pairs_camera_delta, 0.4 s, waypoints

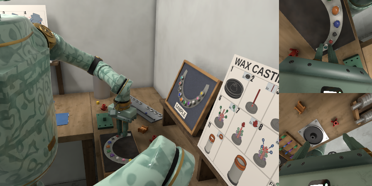R 32 299 402, -1 92 39, -6 39 -92, 110. L -71 167 943, -2 92 38, -86 -21 47, 17. Base. Camera 1394, 1 -92 -39

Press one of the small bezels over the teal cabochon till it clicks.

R: position x=+0 y=-1 z=+0 rotation rx=+0.0 ry=+0.0 rz=-0.1 | L: position x=+0 y=-2 z=+0 rotation rx=+0.3 ry=-0.7 rz=-0.2 grip=+15 | base forward=+0 left=+0 turn_left=+0.0
